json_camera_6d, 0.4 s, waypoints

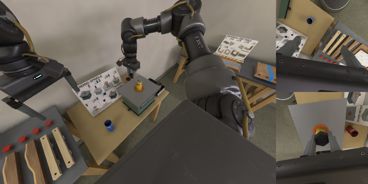R -44 -117 658, 0 66 75, -80 -45 39, 31. L -250 28 295, 0 66 75, -43 68 -60, 110. Base. Camera 783, 0 -66 -75
{"right": {"position": [-0.044, -0.117, 0.658], "rotation": [-0.600, 0.602, -0.526, -0.800, -0.453, 0.394], "gripper": 0.031}, "left": {"position": [-0.250, 0.028, 0.295], "rotation": [0.905, 0.318, -0.282, -0.425, 0.676, -0.602], "gripper": 0.110}, "base": [0.000, 0.000, 0.000]}

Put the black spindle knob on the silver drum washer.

{"right": {"position": [0.006, -0.144, 0.681], "rotation": [-0.600, 0.600, -0.530, -0.800, -0.449, 0.397], "gripper": 0.015}, "left": {"position": [-0.248, 0.028, 0.296], "rotation": [0.905, 0.319, -0.281, -0.425, 0.675, -0.603], "gripper": 0.110}, "base": [0.000, 0.000, 0.000]}
